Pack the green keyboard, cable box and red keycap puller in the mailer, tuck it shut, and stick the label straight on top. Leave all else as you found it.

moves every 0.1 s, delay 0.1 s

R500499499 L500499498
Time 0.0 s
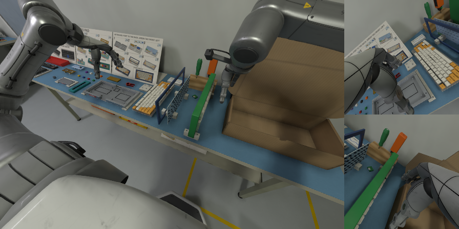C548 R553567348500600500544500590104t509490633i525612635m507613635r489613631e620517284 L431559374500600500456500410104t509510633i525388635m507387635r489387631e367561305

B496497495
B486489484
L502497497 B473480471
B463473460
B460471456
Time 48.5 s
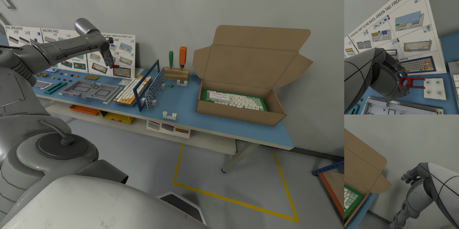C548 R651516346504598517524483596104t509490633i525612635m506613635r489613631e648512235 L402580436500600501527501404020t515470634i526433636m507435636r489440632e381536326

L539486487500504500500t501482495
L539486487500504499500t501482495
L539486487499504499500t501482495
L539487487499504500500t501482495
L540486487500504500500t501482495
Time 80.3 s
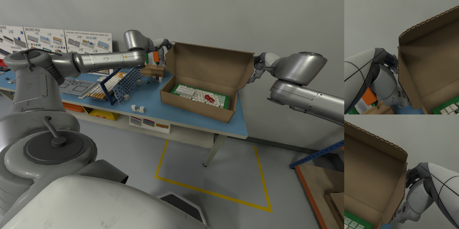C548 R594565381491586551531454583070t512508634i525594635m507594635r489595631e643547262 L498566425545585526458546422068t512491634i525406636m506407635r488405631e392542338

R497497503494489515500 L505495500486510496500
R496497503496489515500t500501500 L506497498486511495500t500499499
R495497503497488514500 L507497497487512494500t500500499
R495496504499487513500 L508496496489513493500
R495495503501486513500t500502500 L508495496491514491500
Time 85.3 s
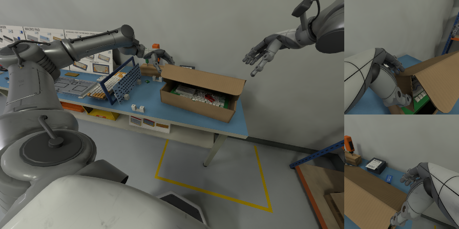C548 R576547364463592509523500597088t510498634i525603635m507603635r489604631e640513257 L495572403558572463432517428061t512489634i525412636m507411636r488409631e392537337

R460499513491507485500
R457502514491507486500
R457505514491507486500
R461512513492506487500e446488540
R466520510493505489500e452495533
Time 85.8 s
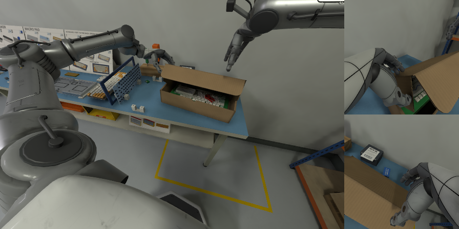C548 R556548370488599496536508593088t510498634i525603635m507603635r489604631e616500279 L495572403558572463432517428061t512489634i525412636m507411636r489409631e392537337

R478527504496503493500
R491531499
R499528497
R500520497
R499510497
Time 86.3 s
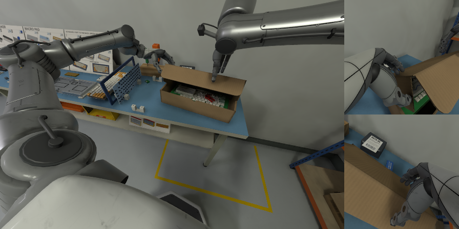C548 R548562372496600491541510591088t510498634i525603635m507603635r489604631e604502288 L495572403558572463432517428061t512489634i525412636m507411636r488409631e392537337

hold
hold
R501499499
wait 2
R500501497504500498500t500502500i500496500m500497500r500496500 L495492503t500499500i500499500m499501500r500499500
R500504496507500497500t501506500i500493500m500493500r500493500 L490482508500499501500t500502500i500496500m499498500r500497500e502493500
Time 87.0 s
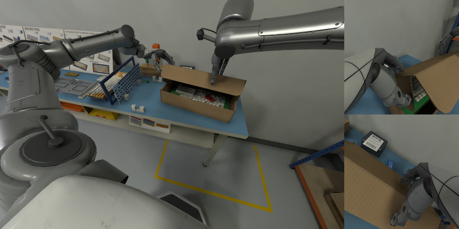C548 R548564372496600492541509591088t510498634i525603635m507603635r489604631e605504289 L495572403558572462432517429061t512488634i525412636m507411636r488409631e392537337

R500504497508500496500t500499500i500490500m500490500r500490500 L489471512503495503500t499506500i500493500m500493500r500494500e502485500
R500504498509500496500i500495500m500490500r500490500 L491465513505492507500t499506500i500493500m500492500e501480497
R500505498510500496500i500495500m500495500r500495500 L497468510507490510500r500497500
R500507497511500495500t500501500i500499500m500501500r500496500e500503501 L502473507509488511500
R500508497511500495500t500510501i500496500m500500499r500497500 L506476505510487511500t500501500
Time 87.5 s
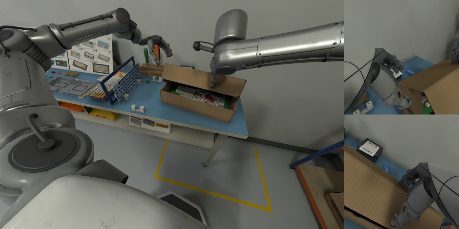C548 R548567372504600508541491591079t510497634i525592635m507592635r489591631e606504288 L491558410553581475440515422074t511494634i525404636m506403636r488403631e392528335

R499508497512500495500t500510501m500499500r500497500 L507478505510487511500
R499509497512500495500t500507501i500496500m500498500r500498500 L510482504510488511500
R499511497512500494500t499505500i500495500m500498500r500498500 L514486504510488511500
R498513495512500494500t499504500m500498500r500498500 L519492505510488510500
R497515493512500494500t499505500m500498500r500498500 L522497505509488510500
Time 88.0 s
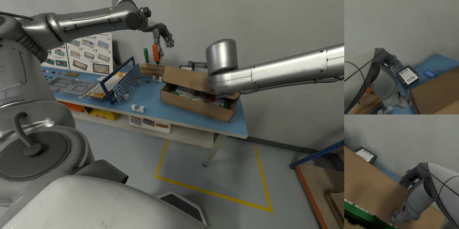C548 R548570371514595529539468587070t511504635i525588635m507591635r489587631e606507290 L495549414539592500455519412075t511495634i525404636m506403636r488403631e394521336

R497517492512500495500t499505500i500497500m500498500r500498500 L526502504509487511500
R497518492512500495500t499505500i500496500m500498500r500497500e495515510 L529506504510487511500
R497520492511500495500t499505500m500498500e492516511 L531507503510488511500
R497519493510500495500t499506500i500496500m500498500r500499500e491519512 L529508503509489511500e539503522
R497519494509500496500t499506500i500496500m500498500r500499500e492520511 L524507503508490509500e535502518
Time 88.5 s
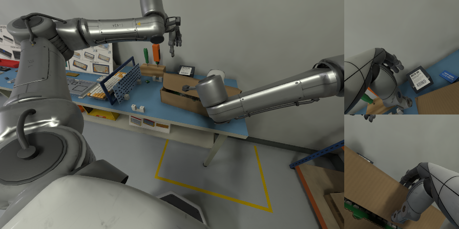C548 R547579368522585548534447577066t511505634i525587635m507588635r489585631e604514294 L507551418517596522472526408075t511495634i525404636m506403636r488403631e408523346

R498516495508500497500t498506500e494517509 L518504502506493506500
R499510496t498506500 L509502500503496503500
R499505498501500499500t498506500r500499500 L503500499
R500502499t498506500 L501499498501500501500
Rt498505500
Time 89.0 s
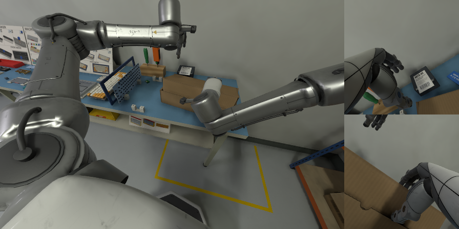C548 R546583367525579556532439572065t511506634i525586635m506587635r489585631e601520297 L513553420508595530478531407075t511495634i525404636m506403636r488403631e419523351

Rt497505500
Rt497505500
Rt497505500
R499501496497500501500t498502500i500498500m500499500 L502503503i500499500r500502500
R496500490491500504500t500499500i500499500m500499500r500500501 L505511509t500495500i500502500m500501500
R494500485487500506500i500500499m500501500r500501500 L509522518t500499500i500500499r500501500
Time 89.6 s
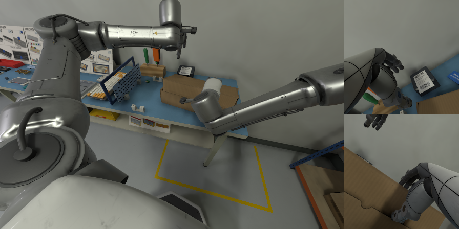C548 R546584366524581553533441574064t511507635i525588636m507588635r489585632e601520297 L513554421507595530478531407075t511495634i525404636m506403636r488404631e419523351

R493501482485500507500i500501500e506491494 L514531526t500498500i500500499
R494503484485500507500 L516538530t500492500i500504500m500504499
R495507488485500507500t500501500 L516540532t500501500i500501501m500501500
R496512491485500507500t500502500i500497500 L514536529t500502500
R498515493487500506500m500496500 L511527522i500499500e519518506
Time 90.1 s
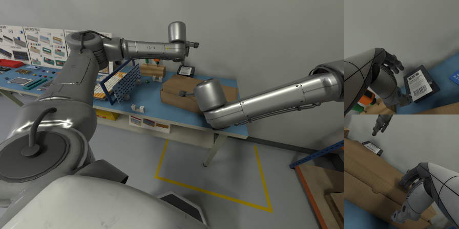C548 R542587358513595530538468586069t511506634i525590636m507592636r489586631e605517294 L520573436507595529478530407068t512490634i525406636m506406635r488405631e429534357

R498514494490500505500t500503500m500495499 L507516513e512510503
R499511496493500503500 L502506504
R500501497496500502500t500502500m500496499
R500488498m500497500e501491497
R506475498i500502500m500501501r500502500e505483491
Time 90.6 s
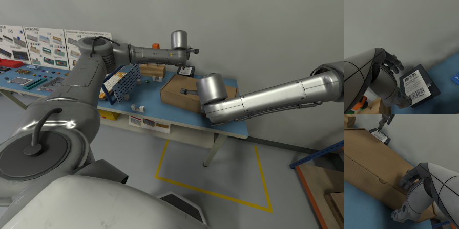C548 R541591355507598516540483590062t512509634i525588635m507587635r489586631e606519294 L522579441507595530478531407071t512492634i525406636m506405636r488405631e434538358

R516466497501500500500i500505500m500506501r500505500e512479484
R529466495502500499500t500499500i500506500m500507500r500508500
R540473494502500499500
R545480492502500499500 L501499499
R547482492503500499500e532494466
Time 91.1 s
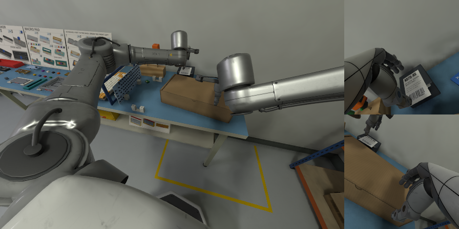C548 R554577354508598518540480590069t512509634i525594635m507594635r489594631e616509284 L523579441507595530478531408071t512492634i525406636m506405636r488405631e434538358

R546482492503500499500e529494465
R546482492503501498500e528496464
R541484493e524499468
R532487495501500499500e518500474
R520491497501500499500e510500485
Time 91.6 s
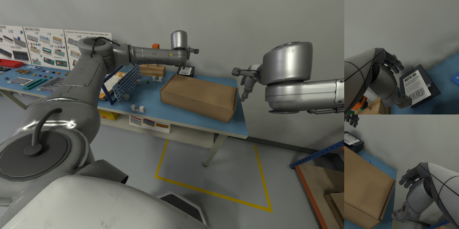C548 R577568351510597523540475588069t512508634i525594635m507594635r489594631e631506265 L522579442507595530478531408071t512492634i525406636m506405636r488405631e434538358

R508496498e504501495
Re501501500
hold
hold
hold
L500508498t500499500i500501500m500502500r500502500
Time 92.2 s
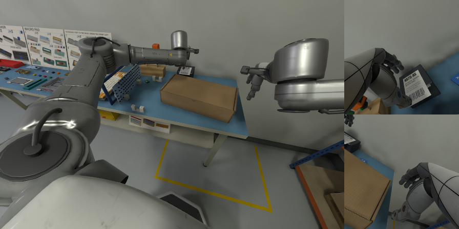C548 R581566351511597523539474588069t512508634i525594635m507594635r489594631e634506261 L522579442507595530478531407071t512492634i525406636m506405636r488405631e434538358

L500518497t501496500i500504500m500505500r500505500
L500527497i500505500r500505500
L499532499t501496500i500505500m500505500r500505500
L500531502t501496500i500505500m500505500r500505500
L502526505t501496500i500505500m500505500r500505500
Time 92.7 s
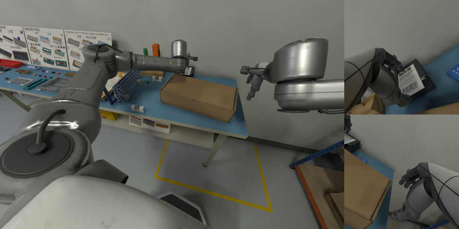C548 R581566351511597523539474588069t512508634i525594635m507594635r489594631e634506261 L522590441507595530478531407062t512488634i525411636m506410636r488410631e434545359

L502515509t501496500i500505500m500506500r500505500
L502504510t501496500i500505500m500506500r500505500e511502502
L502498508t501496500i500505500m500505500r500505500
L501496506t501496500i500505500m500505500r500505500
L501493504t501496500i500505500m500505500r500505500
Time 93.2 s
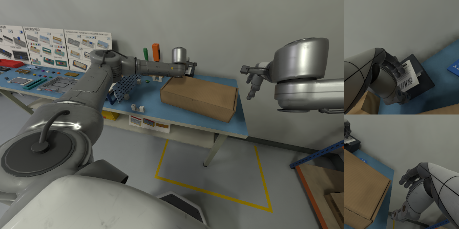C548 R581566351511597523539474588069t512508634i525594635m507594635r489594631e634506261 L523596446507595530478531408046t513482634i525419636m506420635r489418631e438548360

L500490501t501496500i500505500m500505500r500505500
R500499498 L499489500t501496500i500505500m500505500r500505500
L499490500t501496500i500506500m500505500r500505500
L500492500t501496500i500506500m500505500r500505500
L500494500t501496500i500506500m500505500r500505500
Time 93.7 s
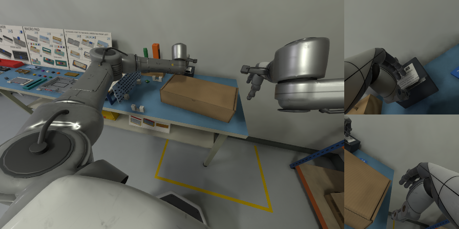C548 R581566351511597523539474588069t512508634i525594635m507594635r489594631e634506261 L523592447507595530478531408032t514476634i525427636m506428635r489426631e438546359

L499495499t501496500i500506500m500505500r500505500
Lt501496500i500506500m500505500r500505500
L499498497t501496500i500506500m500505500r500505500
L499499496t501496500i500506500m500505500r500505500
L499500496t501495500i500506500m500505500r500505500
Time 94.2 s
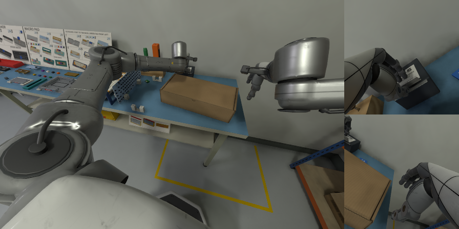C548 R581566351511597523539474588069t512508634i525594635m507594635r489594631e634506261 L523591447507595530478531408017t515470634i525437636m506436635r489435631e438545359

L499500496t501495500i500506500m500505500r500505500
L499500496t501495500i500505499m500505500r500505500
L499500495t501496500m500504500r500505500
L499500496t501496501r500504500
L499500496t501496500
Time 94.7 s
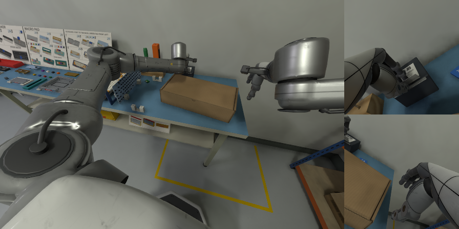C548 R581566351511597523539474588069t512508634i525594635m507594635r489594631e634506261 L522591446507595530478531408002t516463634i525445635m506444636r489443631e437546359

Lt501495500
Lt501493500i500499501
hold
Lt501495498i499502499m500502499r500502500
L500499500t501491496i499506497m500505497r500502499
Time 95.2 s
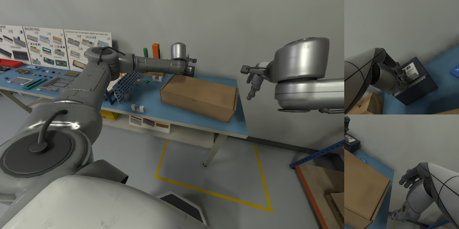C548 R581566351511597523539474588069t512508634i525594635m507594635r489594631e634506261 L522591445507595530478531408000t517459636i525443636m506443636r489445632e436546359

L501494502t501486494i498509496m500506497r500503499
L501488504t501485494
L502480506t501486495
L503475509t501486495
L503473511t501487495e512486501
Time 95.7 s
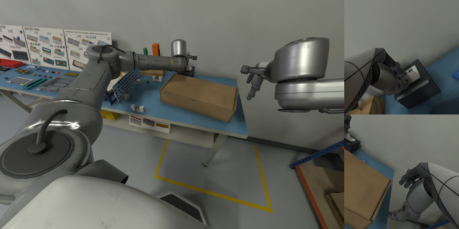C548 R581566351511597523539474588069t512508634i525594635m507594635r489594631e634506261 L523587447507595530478531408000t517457634i524445635m506445635r489448631e437544359

L503472510t501487495i499507497e513484501
L502466507t501487495
L501461504t501487496m500505498
L500464501t501487496
L500473499t501487496
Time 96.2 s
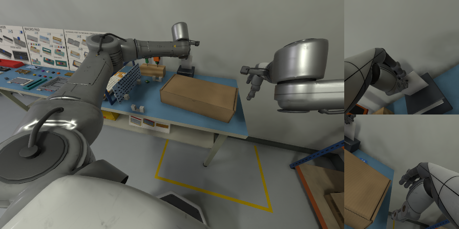C548 R581567351511597523539474588069t512508634i525594635m507594635r489594631e634506261 L524571452507595530478531407000t517457634i525445635m507445636r489448631e442535359

L500485499t501487495
Lt501487495m499506497
Lt501487495
Lt501487496
L500499497500501500500t500490497i499505498m500504498
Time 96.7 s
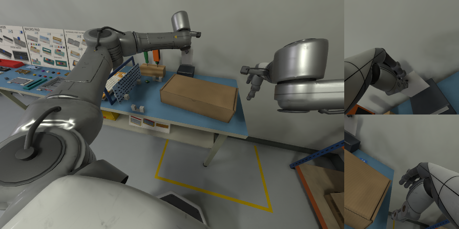C548 R581566351511597523539474588069t512508634i525594635m507594635r489594631e634506261 L524565452507595530478531407000t517457634i525445635m506445636r489448631e443532359

L502498489501503499500t500497499i500502499m500501499
L504498478502505499500t500501500i500499500m500499500
L507497465503509499500r500499500e480499497
L511497456504511498500t500501500i500499500m500499500r500498500e477500496
L517498453504510498500t500501500i500499500m500499500r500498500e484501497
